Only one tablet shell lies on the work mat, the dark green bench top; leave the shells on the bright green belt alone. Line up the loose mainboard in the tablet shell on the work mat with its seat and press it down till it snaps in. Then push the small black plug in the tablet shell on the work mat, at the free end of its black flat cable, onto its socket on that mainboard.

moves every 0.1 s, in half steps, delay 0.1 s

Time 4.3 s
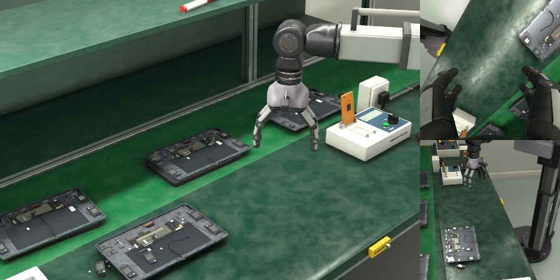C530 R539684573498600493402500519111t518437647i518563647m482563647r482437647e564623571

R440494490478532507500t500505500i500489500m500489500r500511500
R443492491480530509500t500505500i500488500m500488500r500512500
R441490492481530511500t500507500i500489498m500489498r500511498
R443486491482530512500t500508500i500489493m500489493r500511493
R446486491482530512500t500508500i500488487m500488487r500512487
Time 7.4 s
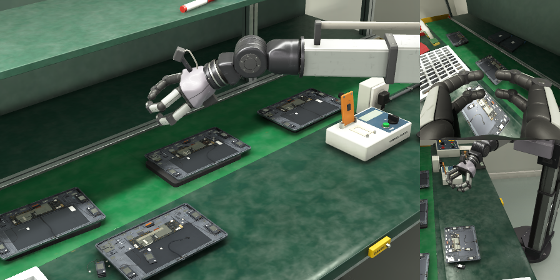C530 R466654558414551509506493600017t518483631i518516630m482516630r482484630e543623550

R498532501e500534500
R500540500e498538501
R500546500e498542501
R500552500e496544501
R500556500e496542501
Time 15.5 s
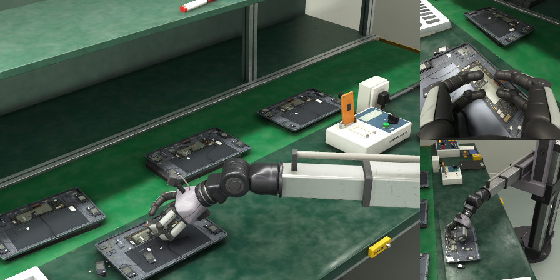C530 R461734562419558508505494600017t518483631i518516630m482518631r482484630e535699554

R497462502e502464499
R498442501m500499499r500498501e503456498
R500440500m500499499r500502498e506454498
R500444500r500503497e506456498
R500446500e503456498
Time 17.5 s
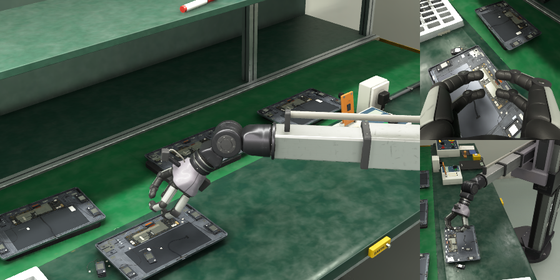C530 R464720560432573497490495599017t518483631i518516630m482517631r482484631e531675559

R517536489501480470500
R515534490504480471500
R515532490506480469500
R517528489506480469500
R517524486507480471500
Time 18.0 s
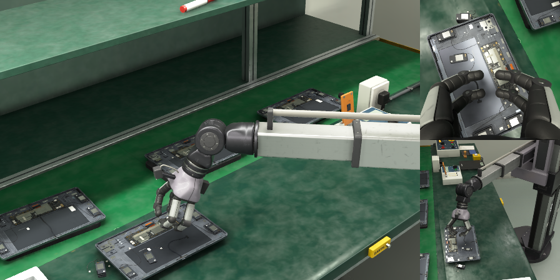C530 R469730557456589488470497595017t518483631i518516630m482517631r482484631e521675561

R518520488510480472500
R517518489511480470500
R515514487512482472500
R517512486514482474500
R517508489511484478500
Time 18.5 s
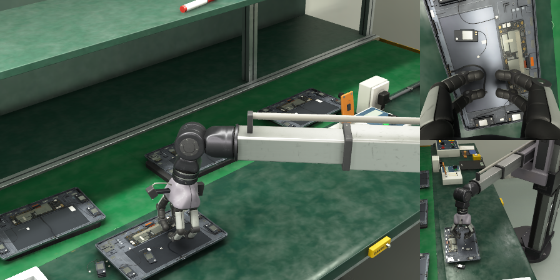C530 R475736554483598492452499588017t518483631i518516630m482517631r482484631e510675556

R512504492509488484500
R507500495504492492500
hold
hold
hold
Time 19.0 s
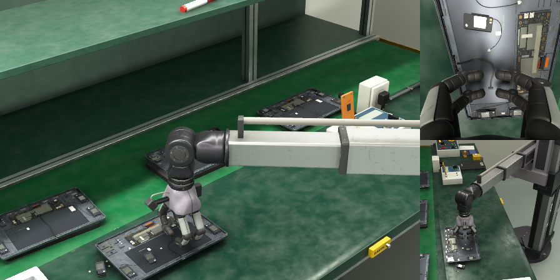C530 R478737552495600497444500583017t518483631i518516630m482517631r482484631e506675552

hold
R500502500
R500506500
R500508500
R500508500
R500508500
R500506500
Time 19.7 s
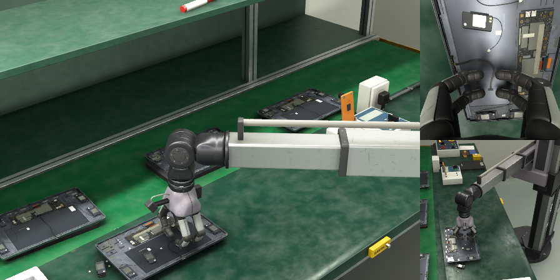C530 R478738552495600497444500583017t518483631i518516630m482517631r482484631e506677552

R500506500
R500500500
Rr500499501
hold
hold
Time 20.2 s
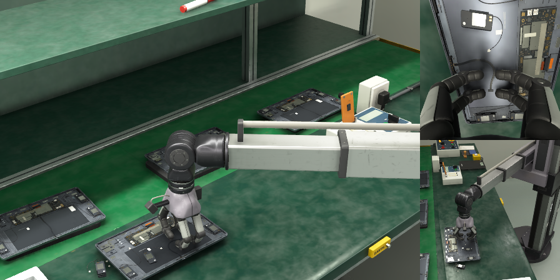C530 R478739552496600497444500583017t518483631i518516630m482516630r482484630e506677552

hold
Rt500505499i500495500m500495500r500505500
hold
Rt500505500i500495500m500495500r500505500
Rt500503500i500495500m500495500r500505500
Rt500503500i500495500m500495500r500505500
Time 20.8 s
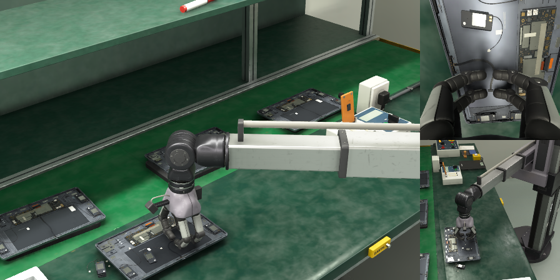C530 R478739552495600497444500583009t518488630i518512630m482513630r482488630e506677552

Rt500503500i500495500m500495500r500505500
Rt500504500i500495500m500500499r500500499
Rt500504500m500500499r500500499
Rt500504500
Rt500501499i500497498m500495499r500505499
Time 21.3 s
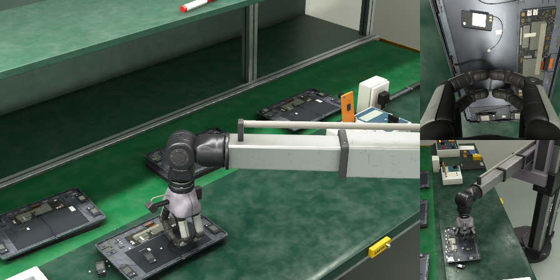C530 R478739552496600497444500583000t518493631i518506631m482511630r482490630e506677552

Rt500502497i500494496m500493497r500507497
hold
Rt500503498r500507497
R500498500i500495497
R500490500e500490500
R500484500t500501499i500497499m500495498r500505498e500484500
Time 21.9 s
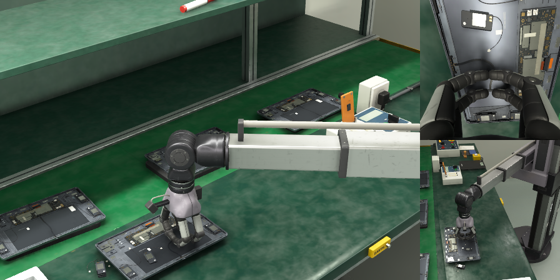C530 R478739552495600497444500583000t518493630i518505630m482511631r482490631e506677552

R500488500e500488500
hold
hold
R497500499500492500500
R494500499500482500500i500498498
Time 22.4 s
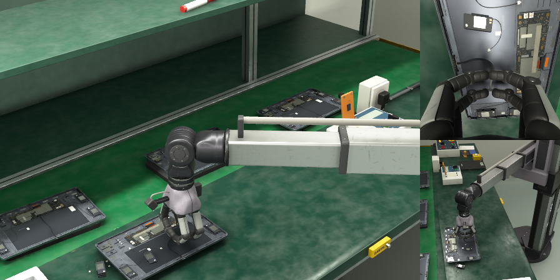C530 R478737552495600497444500583000t518492630i518505631m482510631r482490631e506675552

R489500498500474500500t500501499
R489500498500468500500
R489500498500464500500
R490500500500466500500
R490500500500466500500
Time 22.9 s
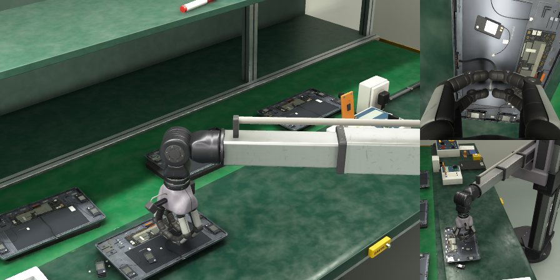C530 R476737552496600496424500565000t518492630i518505630m482510631r482490631e503675552

R490500500500464500500
R490500500500464500500
R490500500500466500500
R490500500500466500500
R492500498500466500500
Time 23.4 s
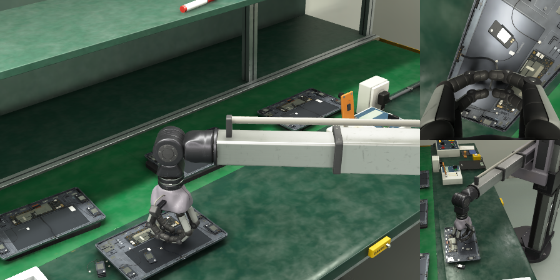C530 R473737551498600495407500537000t518492630i518505630m482510631r482490631e499675552

R493500500500464500500
R493500500500464500500
R491500501500466500500
R491500501500466500500
R492500503500464500500
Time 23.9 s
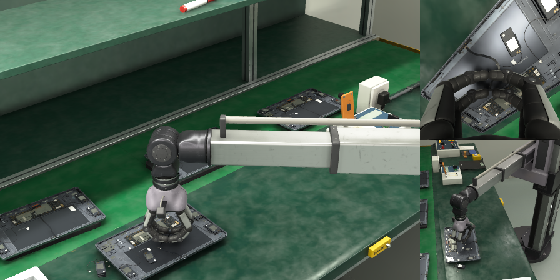C530 R471737551499600495400500508000t518492630i518505630m482510631r482490631e496675552

R492500503500464500500
R491500501500466500500
R489500502500466500500
R491500504500464500500
R491500504500464500500
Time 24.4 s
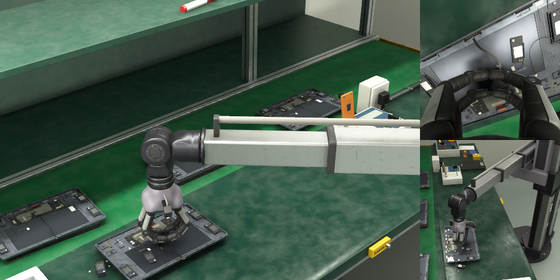C530 R468737552501600495404500471000t518492630i518505630m482510631r482490631e492675553

R491500504500464500500
R491500504500466500500
R491500504500472500500
R492500503500480500500
R497500502500490500500
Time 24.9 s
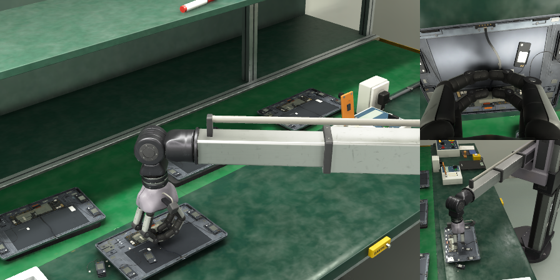C530 R466737553503600495418500442000t518492630i518505630m482510631r482490631e489675554

hold
hold
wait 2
R500502500
R500504500
R500506500
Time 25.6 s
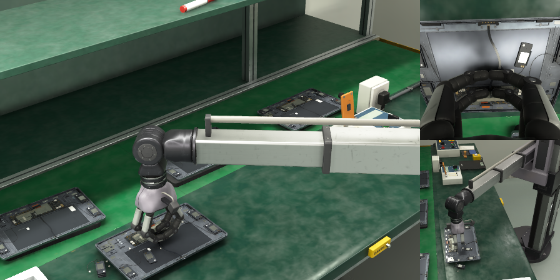C530 R465737553503600495421500439000t518492630i518505630m482510631r482490631e488675554

R500506500
R499506498
hold
R500500500
hold
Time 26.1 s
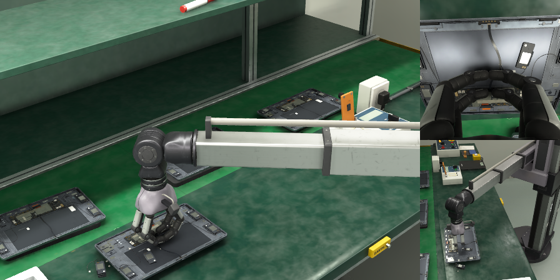C530 R465738553503600496421500439000t518492630i518505630m482510631r482490631e488677554

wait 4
Rt500498500i500503500m500499499r500501499
Rt500494500i500509500m500503499r500497499
Rt500492501i500511501m500505500r500495500
Rm500505500r500495500
Rt500498500i500504500
